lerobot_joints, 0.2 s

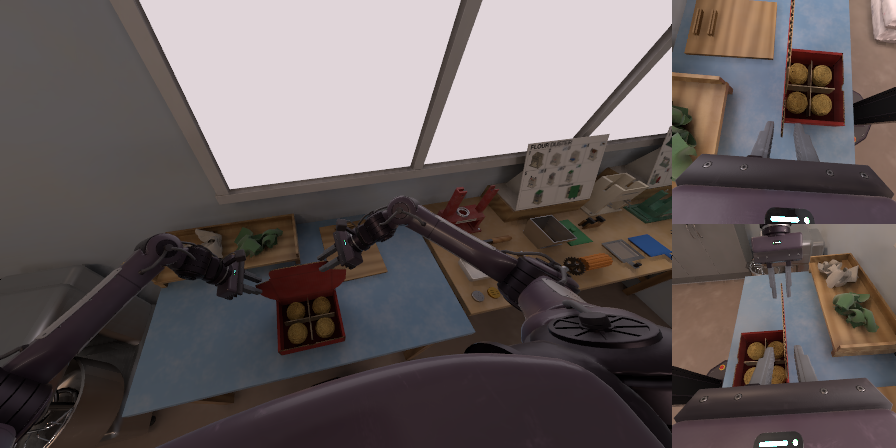R joints 30 44 -42 94 -63 5 27, 468 -78 270, 6 76 -64, 100 -7 1, 28. L joints 43 41 -57 81 -70 -4 18, 484 132 203, -3 -50 -86, -100 8 -1, 28. Torso joints 936. Base. Head -16 50. Camera 131 -21 862, 61 -18 -77, -27 -96 0
{"right_j1.pos": 29.5, "right_j2.pos": 44.4, "right_j3.pos": -41.7, "right_j4.pos": 94.0, "right_j5.pos": -63.3, "right_j6.pos": 4.6, "right_j7.pos": 26.8, "right_grip.pos": 26, "left_j1.pos": 43.5, "left_j2.pos": 41.3, "left_j3.pos": -57.3, "left_j4.pos": 80.6, "left_j5.pos": -70.1, "left_j6.pos": -4.2, "left_j7.pos": 18.4, "left_grip.pos": 26, "t1.pos": 935.8, "forward.pos": 0.0, "left.pos": 0.0, "turn_left.pos": 0.0, "pan.pos": -16.0, "tilt.pos": 50.1}

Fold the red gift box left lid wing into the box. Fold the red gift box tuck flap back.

{"right_j1.pos": 29.6, "right_j2.pos": 42.3, "right_j3.pos": -43.0, "right_j4.pos": 92.6, "right_j5.pos": -62.3, "right_j6.pos": 3.2, "right_j7.pos": 26.1, "right_grip.pos": 0, "left_j1.pos": 42.7, "left_j2.pos": 40.2, "left_j3.pos": -57.8, "left_j4.pos": 79.7, "left_j5.pos": -68.7, "left_j6.pos": -5.0, "left_j7.pos": 18.2, "left_grip.pos": 0, "t1.pos": 935.8, "forward.pos": -0.1, "left.pos": 0.1, "turn_left.pos": 0.0, "pan.pos": -15.9, "tilt.pos": 50.1}
